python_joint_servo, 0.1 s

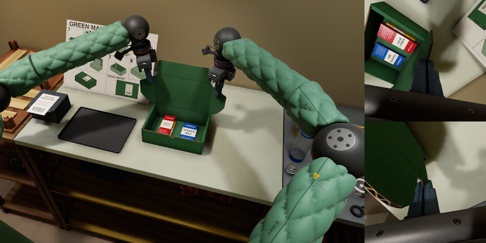R joints 122 27 -118 77 -59 85 -30, 905 -145 203, 0 1 -100, 95 -31 -1, 1. L joints 101 33 -83 82 101 -94 -15, 893 119 203, 6 -17 -98, 92 39 -1, 1. Torso joints 461. Base. Camera 44 -240 896, 68 18 -71, 29 -96 4
right.servo_j([2.136, 0.470, -2.066, 1.350, -1.032, 1.476, -0.528])
right.gripper.move(0.001)
left.servo_j([1.768, 0.575, -1.444, 1.436, 1.757, -1.641, -0.270])
left.gripper.move(0.001)
torso.move(0.461)
base.move(0.000, 0.000, 0.000)

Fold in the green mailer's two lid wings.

right.servo_j([2.180, 0.465, -2.123, 1.393, -1.002, 1.421, -0.170])
right.gripper.move(0.000)
left.servo_j([1.795, 0.587, -1.479, 1.498, 1.715, -1.607, 0.116])
left.gripper.move(0.000)
